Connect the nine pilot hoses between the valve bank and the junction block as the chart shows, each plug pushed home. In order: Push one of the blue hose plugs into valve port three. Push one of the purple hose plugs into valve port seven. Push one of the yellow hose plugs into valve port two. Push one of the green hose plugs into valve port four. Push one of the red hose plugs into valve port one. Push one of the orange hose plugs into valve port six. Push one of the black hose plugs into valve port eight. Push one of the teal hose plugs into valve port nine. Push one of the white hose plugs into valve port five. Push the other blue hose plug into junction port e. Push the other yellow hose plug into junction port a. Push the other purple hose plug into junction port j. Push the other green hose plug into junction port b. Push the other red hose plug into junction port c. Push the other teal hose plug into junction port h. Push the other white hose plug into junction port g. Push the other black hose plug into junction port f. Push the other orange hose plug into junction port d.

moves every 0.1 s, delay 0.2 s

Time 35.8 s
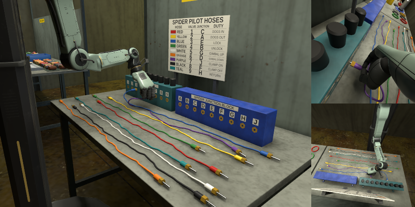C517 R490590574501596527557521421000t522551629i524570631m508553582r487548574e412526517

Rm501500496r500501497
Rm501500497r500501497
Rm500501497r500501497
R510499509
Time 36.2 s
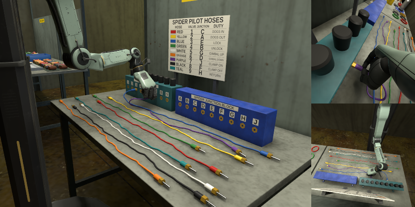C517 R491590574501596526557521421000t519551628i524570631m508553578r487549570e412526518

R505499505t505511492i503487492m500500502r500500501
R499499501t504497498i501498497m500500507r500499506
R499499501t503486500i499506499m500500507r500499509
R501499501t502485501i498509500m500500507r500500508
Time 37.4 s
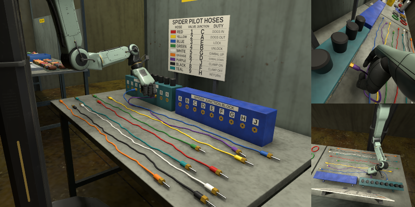C517 R489582573501596527560521423010t522535629i523577631m508552589r487549580e409527514

R476495513500483500500
R476500516500482500500
R477503516500483500500
R477502515500483500500
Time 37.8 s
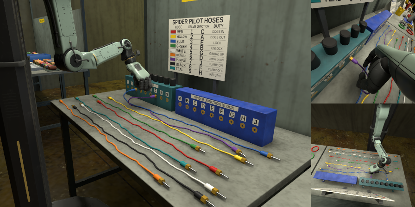C517 R479577577496596526577519439010t522535628i523577631m508552589r487549580e404528509

R476502515500483499500
R476503516500483499500
R476503516500483499500
R476502516500482499500
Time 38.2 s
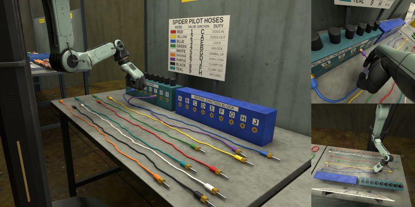C517 R468579584491597523590517461010t522535628i523577631m508552589r487549580e401528505

R476502517500482499500
R475502516500483499500
R475503516500483499500
R476503516500483499500
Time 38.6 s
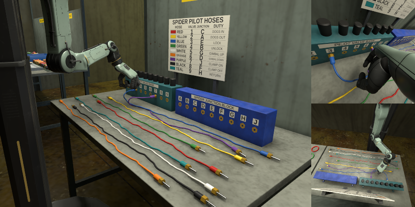C517 R458580592488597519598515486010t522535628i523577631m508552589r487549580e400528502

R476502516500483499500
R475502516501483498500
R475502517501483498500
R475502517500483498500
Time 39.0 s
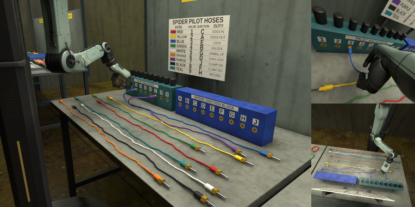C517 R447581599486598515598512512010t522535628i523577631m508552589r487549580e400527500

R475502517500483498500
R475503516501483498500
R477509515501483498500
R480515512501484498500
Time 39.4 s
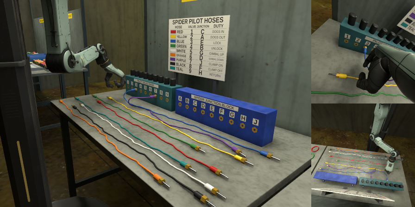C517 R436582606487598511592508537010t522535628i523577631m508552589r487549580e400527500

R487519508501487498500
R494521503500490499500
R499515500500495500500
hold
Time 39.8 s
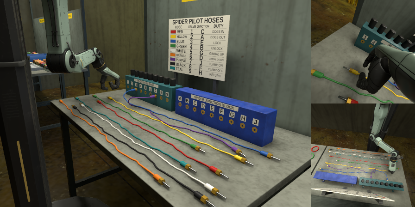C517 R428590611488599508581505558010t522535628i523577631m508552589r487549580e400527500

R500500499501500500500
hold
R500501501
R501506505
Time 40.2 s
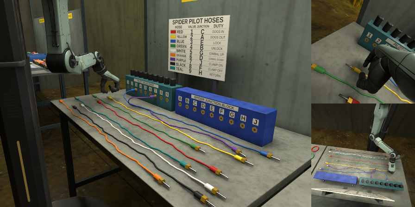C517 R428591611488599508580505559010t522535628i523577631m508552589r487549580e400527499

R501512509
R500518510500501500500
R499521509
R499519505
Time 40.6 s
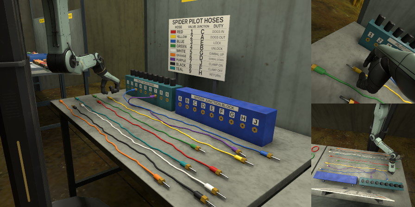C517 R428596614488599509581505559010t522535628i523577631m508552589r487549580e401528503

R500514501i500499500
R500508499t500504500i501495500
R500502500500501500500
Ri501495500
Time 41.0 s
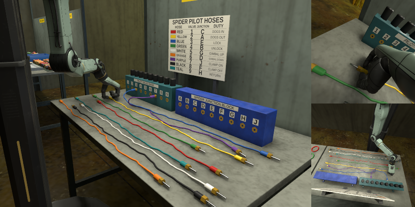C517 R428603615488599508581505559010t522536628i523577631m508552589r487549580e401528506

Rt500502500i500495500
Rt500498499i500499499
Rt500502498i500497497m500500498r500500498
Rt501506497i501494496m500499496r500500496
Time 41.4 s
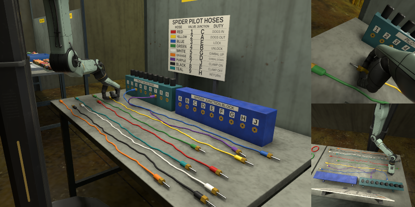C517 R428603615488599509581505558004t522538629i524571631m508552589r487549580e401528506

hold
Ri501496500m500500496r500500496
Ri501495499m500500496r500500497
Rt501506498i501494498m500500496r500500497
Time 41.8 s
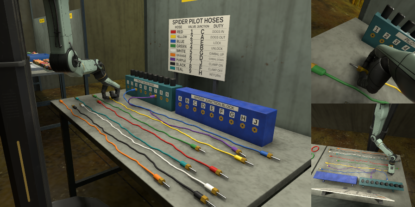C517 R428602615488599509581505558002t523539628i525570630m508552584r487549575e401528506

R500500500t501507498i501493498m500500496r500501497
R500498500t500508497i501493497r500501497
R500494499t500509497i501492497m500501497r500501497
R500489500t501510496i502490495r500501497
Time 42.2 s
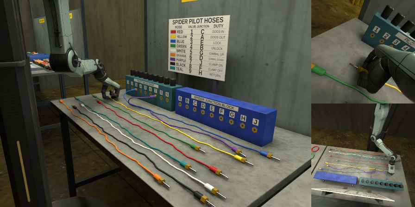C517 R428602615488599508581505558002t523540628i525570631m508552580r487550571e401528506

R500483500
R500478500500499500500m500501498r500501498
R500484500
hold
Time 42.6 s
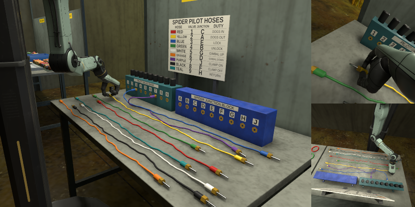C517 R428595615488599509581505558002t523540628i525570631m508553577r487551568e401528504

hold
hold
hold
R500487500500504500500
R501475500500508501500
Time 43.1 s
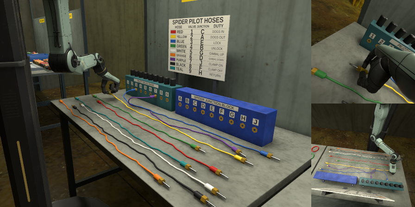C517 R428593615488599508581505558002t523540628i525570631m508553576r487551568e401528504

R502475501499512502500
R503483500498515504500
R504491500498516505500
R505497501497517504500
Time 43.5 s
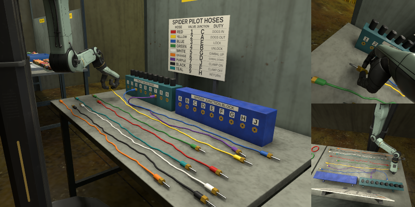C517 R429585615486598510590508544002t523540628i525570631m508553576r487551568e401528507

R506499501497517504500
R505499500498517503500
R505499500498517503500
R504500500498517503500
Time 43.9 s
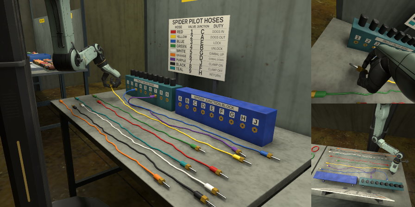C517 R431584615482598512597516516002t523540628i525570631m508553576r487551568e402527513

R504499500498518502500
R505499500498518501500
R505499500498517500500
R504500500498517500500
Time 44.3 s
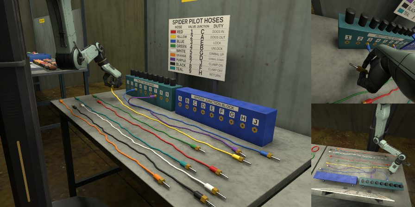C517 R433583615483597514598519492002t523540628i525570631m508553576r487551568e403527520

R503500500498517500500
R504499501498517499500
R504499500498517499500
R503499500498517498500
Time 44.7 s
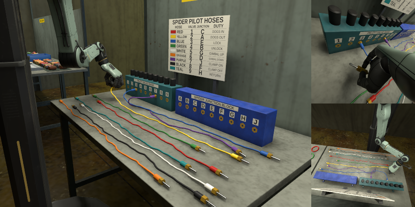C517 R435583615487598516592518466002t523540628i525570631m508553576r487551568e403525527

R503499500498517497500
R503500501498517497500
R503500501498517496500
R504500501498517496500
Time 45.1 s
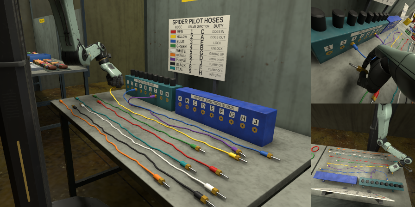C517 R437583616495599516581513443002t523540628i525570631m508553576r487551568e404523535

R506503502499517496500
R508506504499516495500
R509510506498513497500
R509512507499510499500
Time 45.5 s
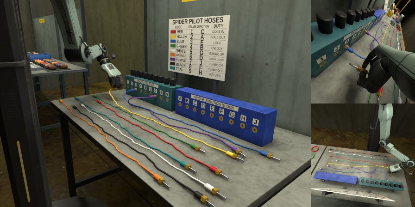C517 R440585616506599514564507424002t523540628i525570631m508553576r487551568e405520544

R506508504
R502502501500501500500
hold
hold
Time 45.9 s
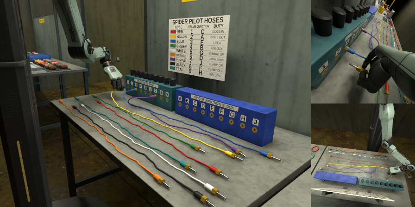C517 R443588618508599512557505418002t523540628i525570631m508553576r487551568e406517550

R504501503
R509502507500501500500
R513502510
R514502511500501500500
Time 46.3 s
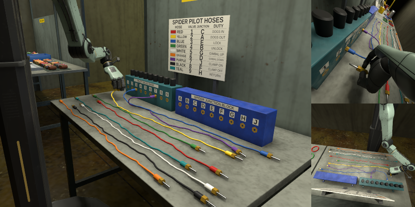C517 R445589620508599512556505418002t523540628i525570631m508553576r487551568e407516552

R512501509500501500500
R510500507
R508499506
R507499505
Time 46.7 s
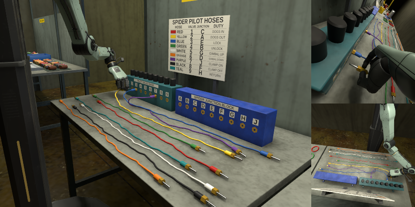C517 R450589624508599512556505417002t523540628i525570631m508553576r487551568e410513557

R506499505
R505500504
hold
hold
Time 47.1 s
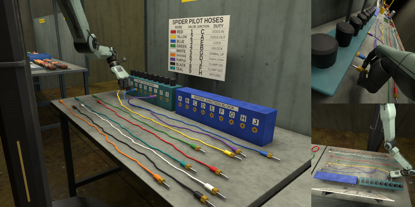C517 R453589626508599512556505417002t523540628i525570631m508553576r487551568e411511560

hold
R503500502t502509497m500501499
R506500505t502508497i501491495
R508499506
R508499506t501506498i501493497
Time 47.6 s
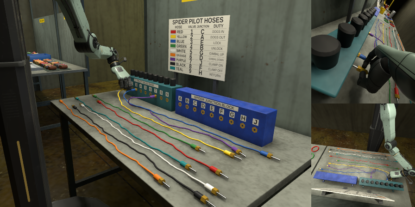C517 R454590626508599512556505417003t523540629i525570631m508554576r487551568e412510561

Rt501502499i501498499
R500499502t501500500i501500500
R499499501t501499500i500501500
R497499499
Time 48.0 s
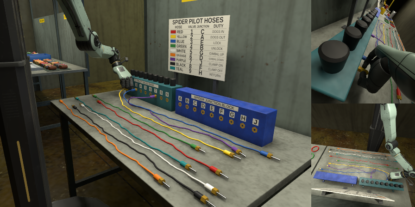C517 R456589628508599512556505417003t522540629i525570631m508554575r487551568e413509563

R486499490501498498500t500498500i500501499
R477500483502496497500t499503500i499499499m500498514r500497512
R483501485502497498500t499506500
R495502495501499499500t500506500i500499500
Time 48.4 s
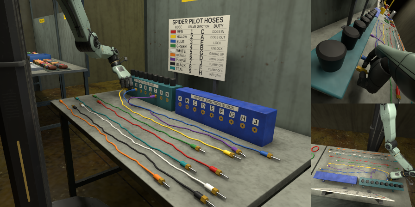C517 R452589625510599513557505418005t523539629i525572631m508554576r487551568e409514556

Rt500504500
Rt500503500
R500501501t500503500
R499500500t500504500
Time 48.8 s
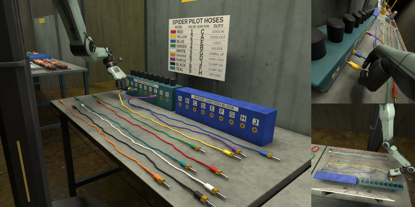C517 R449590623511598515559505419000t522545629i525571631m508552589r487548579e408515554

R499499500t500504500
Rt500504500
Rt500504500
Rt500505500
